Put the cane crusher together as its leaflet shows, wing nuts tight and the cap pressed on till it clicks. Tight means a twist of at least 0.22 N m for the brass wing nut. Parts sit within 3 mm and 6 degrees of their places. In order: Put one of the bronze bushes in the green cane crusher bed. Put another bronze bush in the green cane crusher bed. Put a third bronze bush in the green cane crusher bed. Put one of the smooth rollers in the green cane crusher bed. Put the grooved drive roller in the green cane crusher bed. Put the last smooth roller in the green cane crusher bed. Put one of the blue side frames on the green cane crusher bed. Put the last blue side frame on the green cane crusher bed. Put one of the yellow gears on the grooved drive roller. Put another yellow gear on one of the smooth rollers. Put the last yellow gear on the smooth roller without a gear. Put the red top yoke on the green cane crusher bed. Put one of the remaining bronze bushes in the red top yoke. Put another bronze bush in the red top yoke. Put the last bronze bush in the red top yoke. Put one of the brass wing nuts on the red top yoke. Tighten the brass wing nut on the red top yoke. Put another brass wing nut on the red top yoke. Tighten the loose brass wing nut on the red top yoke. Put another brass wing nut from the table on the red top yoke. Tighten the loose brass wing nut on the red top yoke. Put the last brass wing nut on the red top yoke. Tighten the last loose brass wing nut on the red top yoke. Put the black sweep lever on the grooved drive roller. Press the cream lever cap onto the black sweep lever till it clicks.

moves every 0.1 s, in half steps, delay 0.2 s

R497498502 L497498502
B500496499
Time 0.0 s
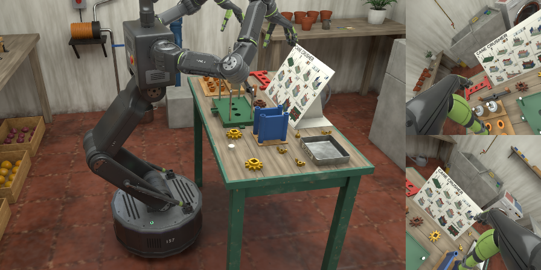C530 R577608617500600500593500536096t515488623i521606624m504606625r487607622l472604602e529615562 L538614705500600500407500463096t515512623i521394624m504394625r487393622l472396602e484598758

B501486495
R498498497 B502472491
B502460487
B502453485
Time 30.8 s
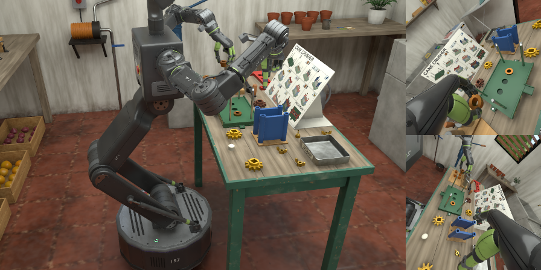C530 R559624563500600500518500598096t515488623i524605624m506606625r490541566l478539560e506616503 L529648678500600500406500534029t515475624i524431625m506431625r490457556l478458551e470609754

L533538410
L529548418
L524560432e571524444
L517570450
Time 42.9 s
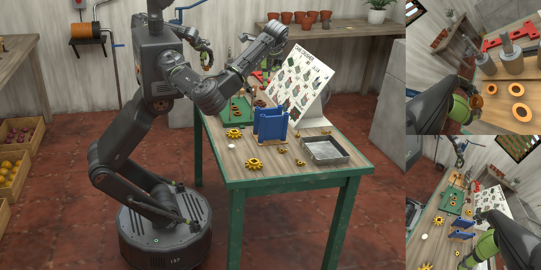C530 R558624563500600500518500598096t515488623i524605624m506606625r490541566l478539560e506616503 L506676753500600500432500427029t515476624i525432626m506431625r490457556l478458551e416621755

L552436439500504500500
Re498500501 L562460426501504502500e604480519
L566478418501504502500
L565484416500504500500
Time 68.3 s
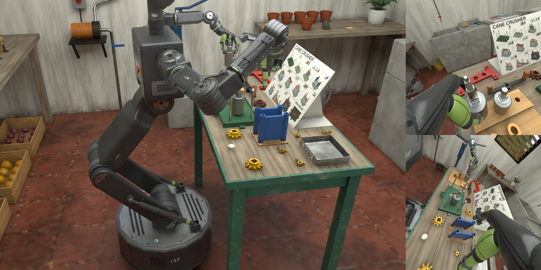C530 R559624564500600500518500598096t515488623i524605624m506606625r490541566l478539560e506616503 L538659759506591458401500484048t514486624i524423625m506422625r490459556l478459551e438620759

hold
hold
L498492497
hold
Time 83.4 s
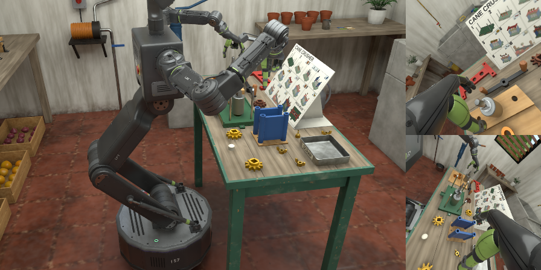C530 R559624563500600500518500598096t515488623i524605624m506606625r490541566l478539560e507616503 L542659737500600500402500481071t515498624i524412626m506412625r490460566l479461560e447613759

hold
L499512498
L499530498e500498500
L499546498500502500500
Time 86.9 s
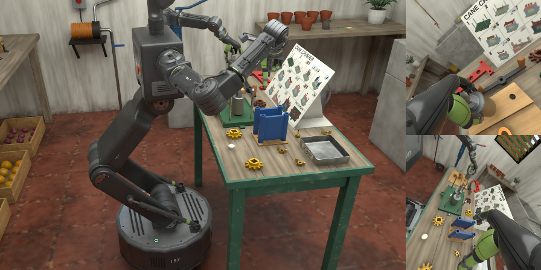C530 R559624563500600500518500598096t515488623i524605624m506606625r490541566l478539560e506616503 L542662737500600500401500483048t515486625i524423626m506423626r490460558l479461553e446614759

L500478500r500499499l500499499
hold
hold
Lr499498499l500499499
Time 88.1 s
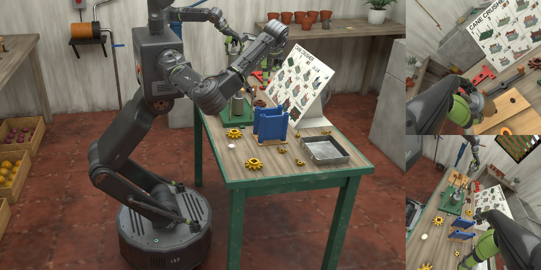C530 R559624564500600500518500598096t515488623i524605624m506606625r490541566l478539560e506616503 L542651732500600500402500481048t515486625i524424626m506423626r490457556l478458551e448609758

L492428413500490500500e546456485
L491432412500490500500e550450480
L491438409500490500500e557446472
L492448403500490500500e562444466
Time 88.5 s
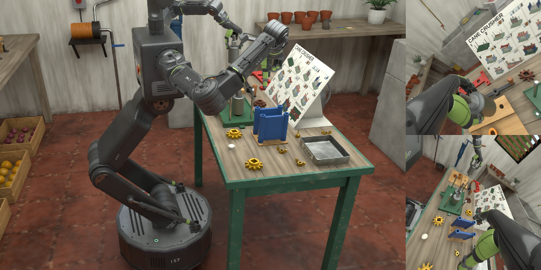C530 R559624563500600500518500598096t515488623i524605624m506606625r490541566l478539560e506616503 L541638714500600500403500474048t515486625i524424626m506423626r490457556l478458551e457600755

L491464399501490502500e569446458
L489478396500490500500t504463490e571448452
L489492396500488500500e572450443
L489504398500488500500e575456433
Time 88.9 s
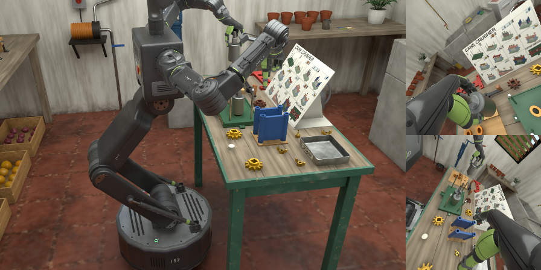C530 R559624563500600500518500598096t515488623i524605624m506606625r490541566l478539560e506616503 L540631692500600500406500467048t515486625i524424626m506423626r490457556l478458551e472589747

L488524404500490500500e574468432
L491546414500490500500e574482432
L493568440498488501500e567504442
L493586468498488501500e556524461
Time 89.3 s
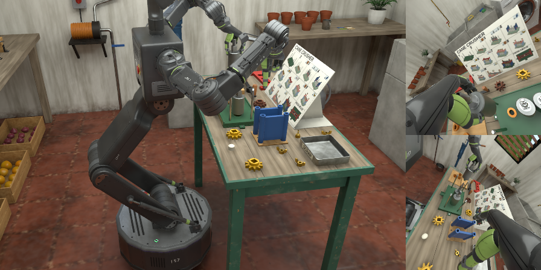C530 R559624563500600500518500598096t515488623i524605624m506606625r490541566l478539560e506616503 L538637671500600501409500459048t516486625i524423626m506423626r490457556l478458551e488582732

L494588489499490498500e543536478
L496582501e534538485
L496564501e526534491
L496542501e516526495
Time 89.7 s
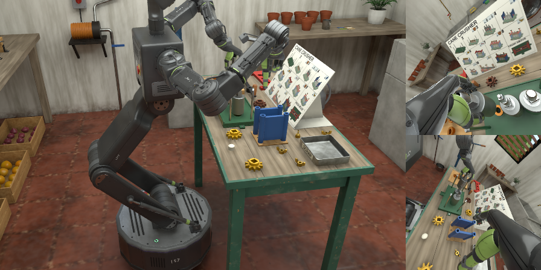C530 R559625563500600500518500598096t515488623i524605624m506606625r490541566l478539560e507616503 L538658666500600500412500453048t516486625i524423626m506423626r490457556l478458551e499589726

L496520501500500500500e509514496
Le503504498
hold
L497492502
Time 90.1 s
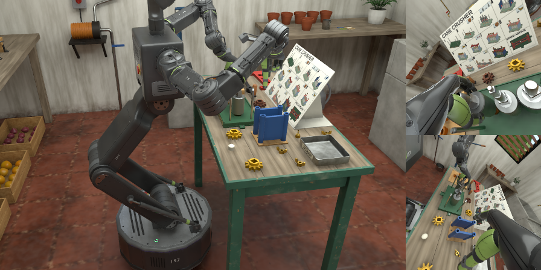C530 R559624563500600500518500598096t515488623i524605624m506606625r490541566l478539560e506616503 L538665666500600500412500453048t516486625i524423626m506423626r490457556l478458551e502593726

hold
Lt501463490
hold
hold
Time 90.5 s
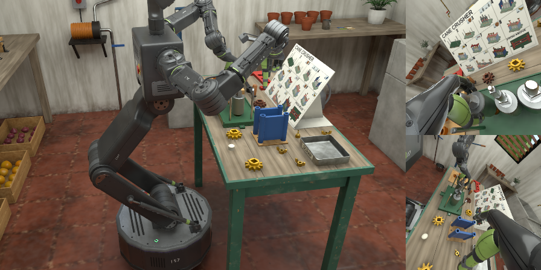C530 R559625563500600500518500598096t515488623i524605624m506606625r490541566l478539560e506616503 L538665666500600500412500453048t516486625i524423626m506423626r490457556l478458551e501593726

hold
L496496495
L496502491
L497508492
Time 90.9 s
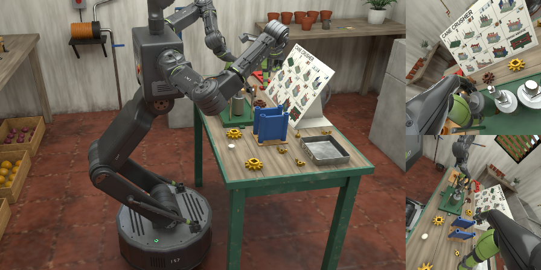C530 R559624563500600500518500598096t515488623i524605624m506606625r490541566l478539560e506616503 L538665666500600500412500453048t515486625i524424626m506423626r490457556l478458551e502593725

L498512497
L496512501
L497508502
L497500502
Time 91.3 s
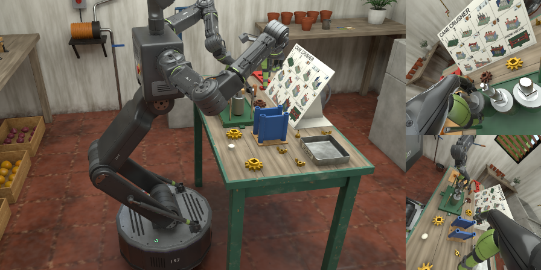C530 R559625563500600500518500598096t515488623i524605624m506606625r490541566l478539560e506616503 L538669665500600500412500453048t515486625i524424626m506423626r490457556l478458551e504596724

hold
hold
L498502501e502500496
L498512501e505506494
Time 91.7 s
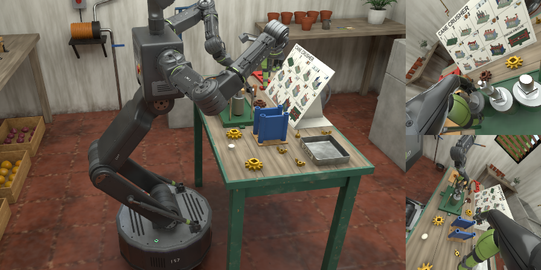C530 R559624563500600500518500598096t515488623i524605624m506606625r490541566l478539560e506616503 L538670665500600500412500453048t515486625i524424626m506423626r490457556l478458551e504597724

L498516501e507512492
L497518500t502471494i498514498m500515496e506510495
Lt500490499i499505499m500505499
L494504502t501501500i500499500m500499500
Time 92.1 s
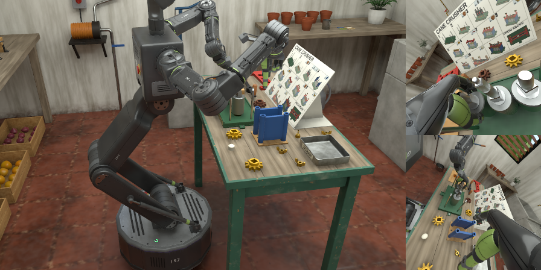C530 R559625563500600500518500598096t515488623i524605624m506606625r490541566l478539560e506616503 L538674665501600500412501453048t514486625i524424626m506423626r490457556l478458551e505599723

Lt501503500i500497500m500497500
Lt501505500i500495500m500495500
Lt500510499i500488499m500489499r500502504l501502504
Lt500507499i500491499m500492499r500501504l500501503
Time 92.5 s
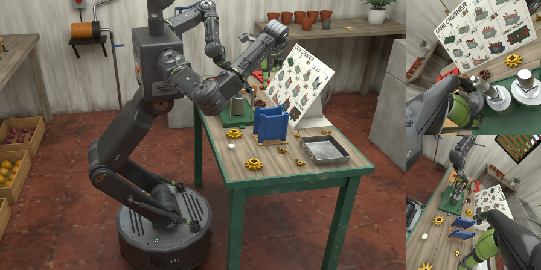C530 R559624563500600500518500598096t515488623i524605624m506606625r490541566l478539560e507616503 L538675665500600500412500453055t515489625i524420626m506420626r490457556l478458551e505599723

Lt500503500i500495500r500502507l501502506
Lt500499500m501500500l500501503
L498498501m500501500r500500504l500500503
Lt500498500i500501500r500500502l500500502
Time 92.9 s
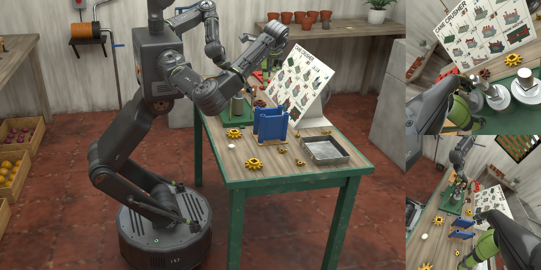C530 R559624563500600500518500598096t515488623i524605624m506606625r490541566l478539560e507616503 L538675665500600500412500453069t515496624i524412625m506412625r490460562l478460556e505599723

Lr500500502
hold
R497494502t500505501i500493501m500494500 L498494501500498500500r500500502l501500501
R499482508499498498500t500512501i500485501m500488500 L498476501
R503474518499496498500t500512501i500486501m500488500 L498452501500502500500
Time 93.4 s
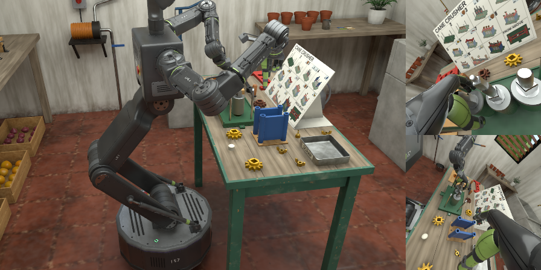C530 R559624563500600500518500598096t515488623i524605624m506606625r490541566l478539560e507616503 L538675665500600500412500453066t515494624i524413625m506412625r490460565l478460558e506599723

R512498543500490500500t500513500i500489500m500488500 L498426504500510500500l500501501
R519534568500484500500t500512500i500489500m500488500 L497412510500518500500t500494500i500506500m500506500e456450528
R524554582500480500500t500513500i500489500m500488500e541494524 L495414524498526501500i500511500m500511500e439458546
R525558584500480500500t500513500i500489500m500488500 L493424538498534501500i500505500m500505500e425478564
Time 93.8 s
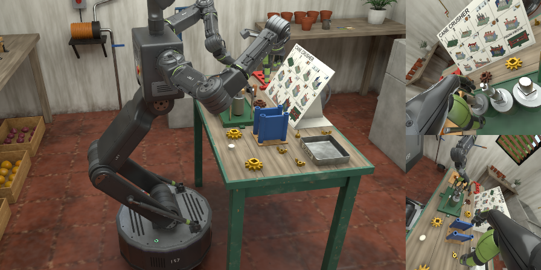C530 R561624570500600500513500599072t515503624i524589626m506591625r490541566l478539560e513615506 L538663665500600500410500456066t515494624i524413625m506413625r490460566l479461559e499591727

R524558582500482500500t500512500i500488500m500488500 L492440559499538498500t500495500i500505500m500505500e411500577
R526560581502482499500t500510500i500489500m500488500 L489452576499538498500t500496500
R523560578502480499500t500509500i500494500m500495500 L488458587498538501500t500496500i500503500m500503500
R519564568502480499500t500502500i500497500m500495500 L489462588500536500500
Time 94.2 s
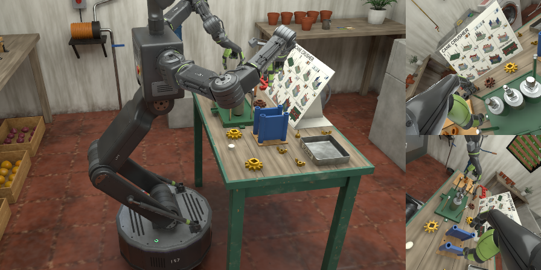C530 R567637587499600500498500600042t515518624i524574626m506576625r490541566l478539560e525614514 L536648675500600500402500480051t515487624i524421625m506421625r490460566l478461560e480590743

R514576545502484499500t500503500 L489462591500536500500t500490499i500505499m500505499r500500498l501499498
R504582519500488500500i500497499m500497499 L487464590500538500500t500498500i500502500m500502500r500500499l501500500
R498570504t500508498i499495498m500495498r500500498l501500498 L489462591500538500500i500499500m500499500r501500500
R497546500t500501500i500500499m501499500r500499500l501500500 L489462588500538500500t500504501r500500501l500500501
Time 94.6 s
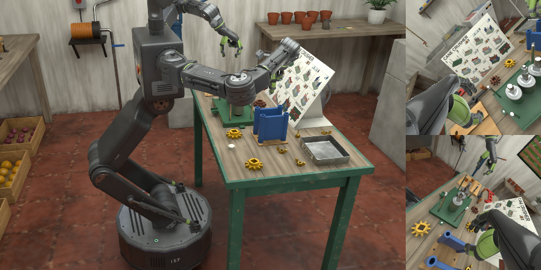C530 R571653600499600500485500599031t515523624i524569626m506570625r490541566l478539560e532619520 L534640695500600499400500508040t515480624i524425625m506425625r490460565l479461559e457600755

R499524498502500499500i500502501 L489462591502538499500m500498500
Rm500502501r500500501l500500501 L489464591502538499500t500501500e459514506
L490464593500538500500
L490464590500538500500
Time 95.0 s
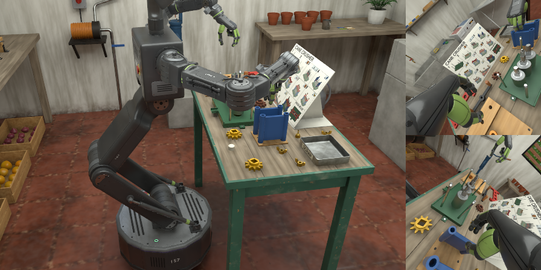C530 R571662600499600500483500599028t515525624i524569625m507568625r490540566l479539559e531622520 L531632714500600500406500535045t515483625i524423625m506423625r490460566l479461560e445606758

L490474583502538499500
L490486573502538499500
L493522548502532499500
L497554522501524502500
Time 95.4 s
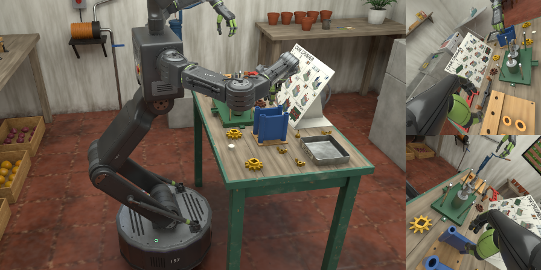C530 R571662600500600500483500599029t515525624i524569626m506569625r490540566l479539560e531622520 L529626733500600499420501560045t515483624i524423625m506423625r490460566l479461560e444607758

L496560508501512502500
L497548500
L498528497
hold
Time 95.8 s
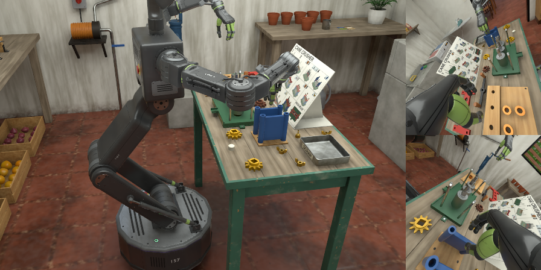C530 R571662600499600500483500599029t515525624i524569626m506569625r490540566l479539560e531622520 L529637739500600499430500571045t515483624i524423625m506423625r490460566l479461560e443611759

hold
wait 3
R498498497 L499498496
hold
hold
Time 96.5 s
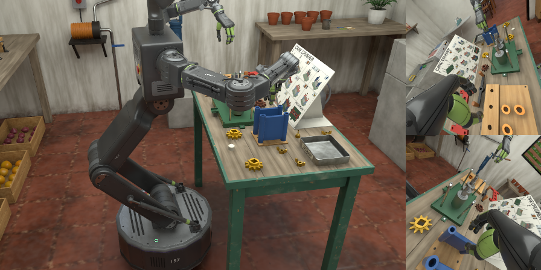C530 R571662600500600500483500599029t515525624i524569626m506569625r490540566l479539560e531621520 L529639738500600500429500571045t515483624i524423625m506423625r490460566l479461560e443611759

hold
R500514500
R503528500e500504500
R501536502e500506500
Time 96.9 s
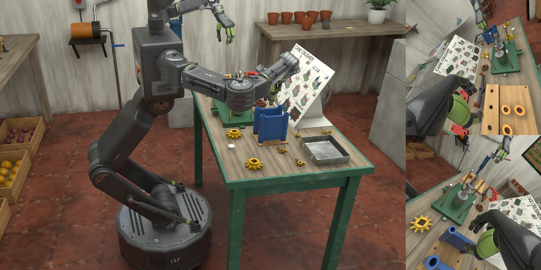C530 R571662600500600500483500599029t515525624i524569626m506569625r490540566l479539560e531622520 L529639738500600500429500571045t515483624i524423625m506423625r490460566l479461560e443611759

R500536500e500506500
R499534498
R499524498
R497514500
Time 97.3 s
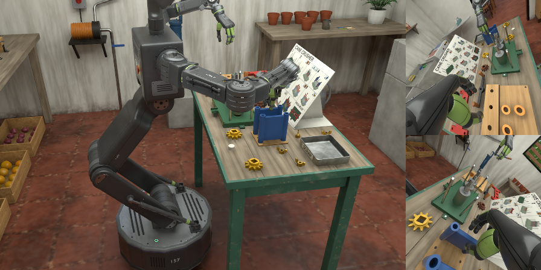C530 R572670600499600500483500599029t515525624i524569626m506569625r490540566l479539560e531623520 L529639738500600500429500571045t515483624i524423625m506423625r490460566l479461560e443611759

R497504500
hold
Rt500506500i500494500m500495500
hold
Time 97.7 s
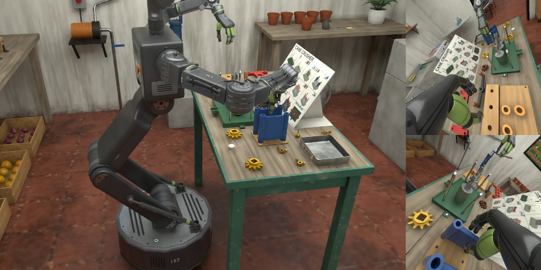C530 R572673601499600500483500599029t515525624i524569626m506569625r490540566l479539560e531624520 L529639738500600500429500571045t515483624i524423625m506423625r490460566l479461560e443611759

Ri500493500
Rt500505500i500493500m500495500
Rt500504500i500493500m500495500
Rt500504500i500493499m500495500
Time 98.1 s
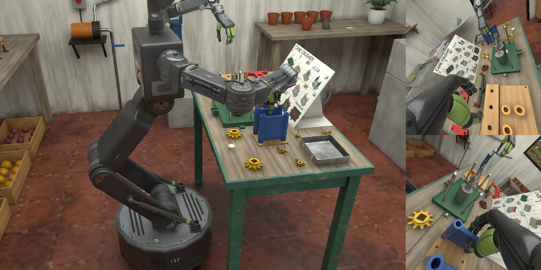C530 R572673600500600500483500599016t515531624i524561626m506563625r490540566l479539560e531624520 L529639738500600500429500571045t515483624i524423625m506423625r490460566l479461560e443611759

Rt500504500i500498499m500495500
Rt500500499m500495500
Rm500495500
Rt500507498i499495499m500498499
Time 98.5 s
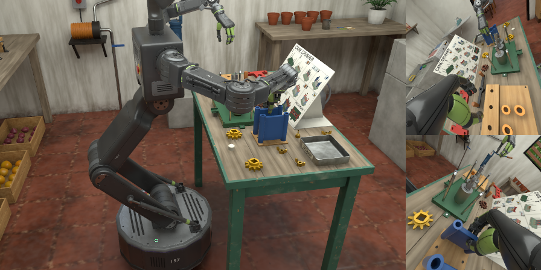C530 R572673601500600500483500599010t515533625i524558626m506558626r490540566l479539560e531624520 L529639738500600500429500571045t515483624i524423625m506423625r490460566l479461560e443611759

R499494498t501517495i498492498m500495497r500500497l500500498
R499480498t503526491i498488496m500492495l501500497
R499460498t503525490i497487495m499489494r500500497
R500436500r500500497l501501497 L497496500
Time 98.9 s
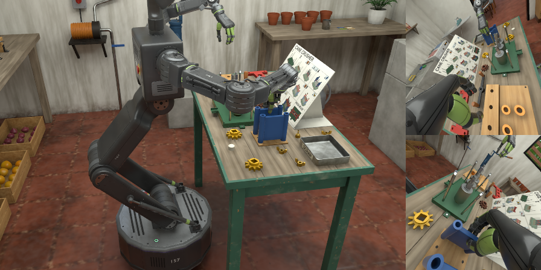C530 R572672600499600500483500599007t515535624i524557626m506557626r490540564l479539558e531624520 L529639738500600500429500571045t515483624i524423625m506423625r490460566l479461560e443611759

R497420500i497486495r500500497
R498428501t503523491l500500498
R498450501i498486494r500500497l500500498
R499474498
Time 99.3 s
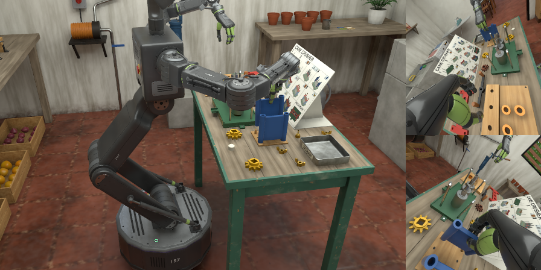C530 R572658600500600500483500599006t515536624i524557626m505557625r490540561l479540555e532620520 L529639738500600500429500571045t515483624i524423625m506423625r490460566l479461560e443611759

Rr500501497l500501498
hold
hold
R498476501r500501498l500501498
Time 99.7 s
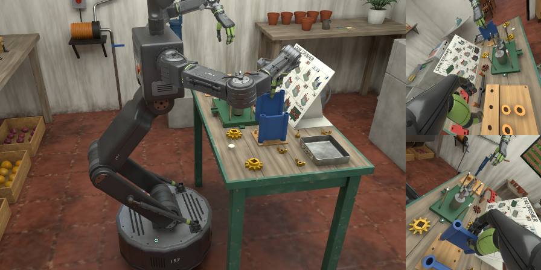C530 R572655600499600500483500599006t515535624i524557626m505557625r490541558l479540553e532619521 L529639738500600500429500571045t515483624i524423625m506423625r490460566l479461560e443611759

R496452505
R490426517e510470513
R483412530r499502499 Le502492499
R474412549
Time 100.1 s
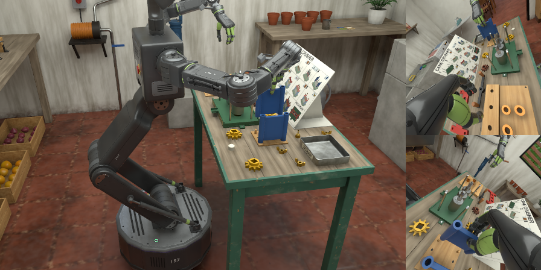C530 R571647602499600500483500599006t515535624i524557626m505557625r490541556l478541551e533616522 L529639738500600500429500571045t515483624i524423625m506423625r490460566l479461560e443611759

R469422566
R464432575
R462438576499502498500
R460442580
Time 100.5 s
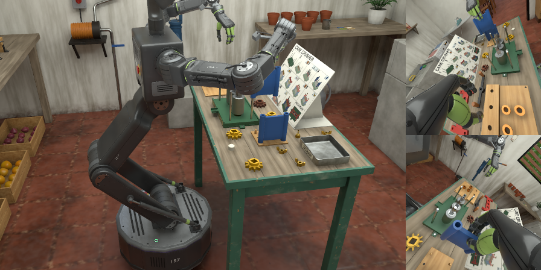C530 R565631615499600500483500598006t515535624i524557625m505557625r490543556l478541551e539609530 L529639738500600500429500571045t515483624i524423625m506423625r490460566l479461560e443610759

R459446581
R458456584e521460562
R458462587e519460566
R456470588e517466570
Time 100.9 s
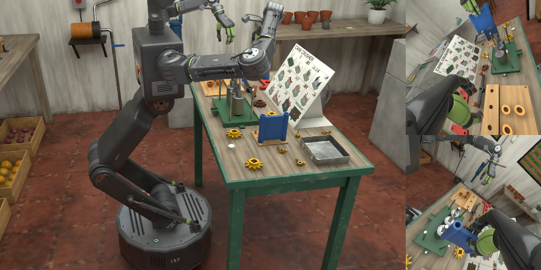C530 R556620633500600500483500599006t515535624i524556625m505557625r490543556l478541551e544600543 L529639738500600500429500571045t515483624i524423625m506423625r490460566l479461560e443610759

R456478588e514470572
R455490589e511474574
R454496592e507476580
R456502591e505480579
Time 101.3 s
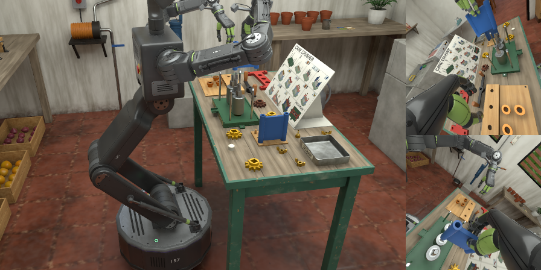C530 R546616653499600499483500599006t515535624i524556625m505557625r490543556l478541551e547593560 L529639738500600500429500571045t515483624i524423625m506423625r490460566l479461560e443610759

R455510586502502499500e502486579
R459524578e500494570
R465538564e500504557
R479542536e505516534
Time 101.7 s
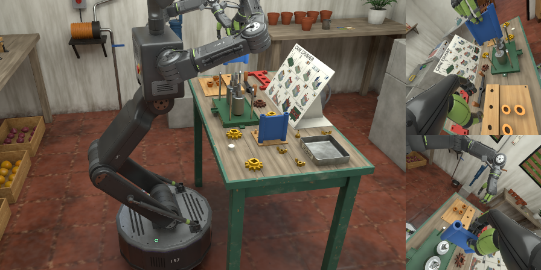C530 R537620673499600500484500599006t515535624i524556625m505557625r490543556l478541551e548590576 L529639738500600500429500571045t515483624i524423625m506423625r490460566l479461560e443610759

R493538510e506516511
R500522497e503508500
R499504496
hold
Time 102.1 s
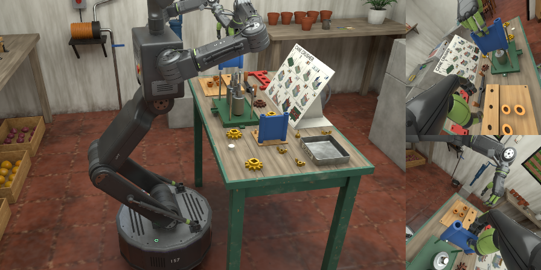C530 R534628678499600500484500599006t515535624i524556625m505557625r490543556l478541551e548593580 L529639738500600500429500571045t515483624i524423625m506423625r490460566l479461560e443610759

hold
R496498498501502502500t503523491i497486494m500488494
R496502498
R498508497501502502500
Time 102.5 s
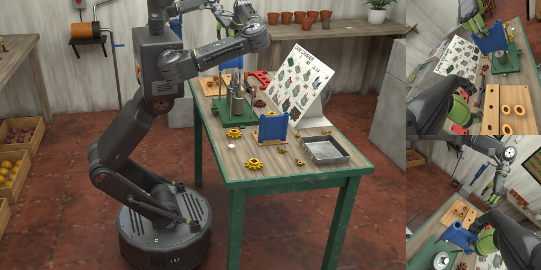C530 R534629679499600500484500599006t515535624i524556625m506557625r490543556l478541551e549593580 L529639738500600500429500571045t515483624i524423625m506423625r490460566l479461560e443610759

R498510497
R498512497
R498510497
hold
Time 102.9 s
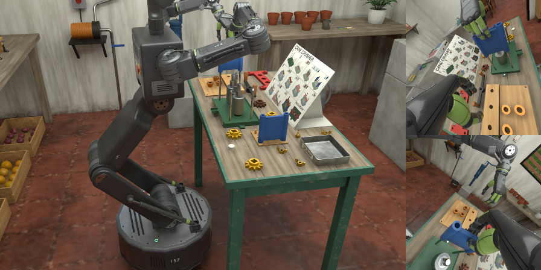C530 R534632679498600501485499599006t515535624i525556625m507557625r490543556l478541551e549594580 L529639738500600500429500571045t515483624i524423625m506423625r490460566l479461560e443610759

R498496497
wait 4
R498494497
hold
hold
R496514495t504523491i496486494
R496536495
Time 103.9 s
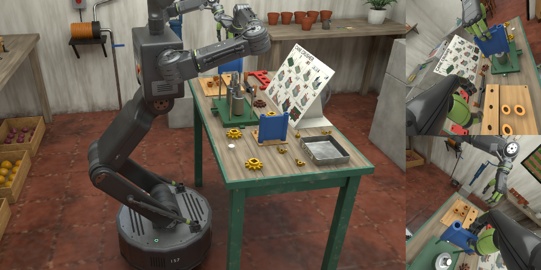C530 R534633678498600501485499599006t515535624i525556625m507557625r490543556l478541551e549595580 L529639738500600500429500571045t515483624i524423625m506423625r490460566l479461560e443610759

R499554496
R500562497e507524502
R498566497
R498566497
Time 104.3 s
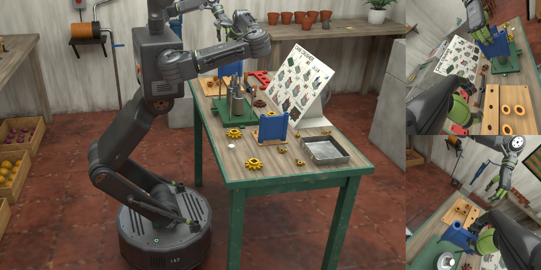C530 R534642678498600501485499599006t515535624i523556625m507557625r490543556l478541551e551600579 L529639738500600500429500571045t515483624i524423625m506423625r490460566l479461560e443610759

R496566495
R496566495
R495558496e504524505
R495548496
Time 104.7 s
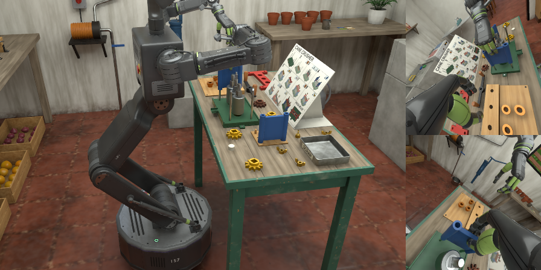C530 R534657678498600501485499599006t515535624i523556625m507557625r490543556l478541551e552607579 L529639738500600500429500571045t515483624i524423625m506423625r490460566l479461560e443610759

R495536496
R496528495t504517494i498489495m499491495
R496514495t501506499i500496499m500497499
R495502496t500499500i500501500m500501500
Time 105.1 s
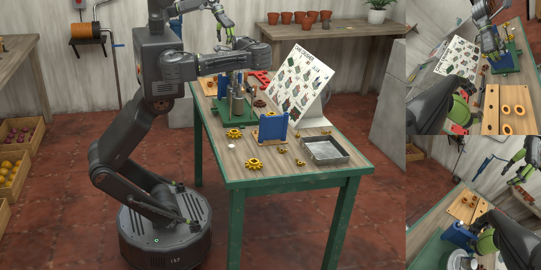C530 R534668678498600501485499599006t515535624i523556625m506557625r490543556l478541551e553611580 L529639738500600500429500571045t515483624i524423625m506423625r490460566l479461560e443610759

Rt500497500i500503500m500503500
Rt500495500i500505500m500505500
Rt501495500i500508500m500507500r500498504l500500503
Rt501497500i500506500m500505500r500499504l500499503
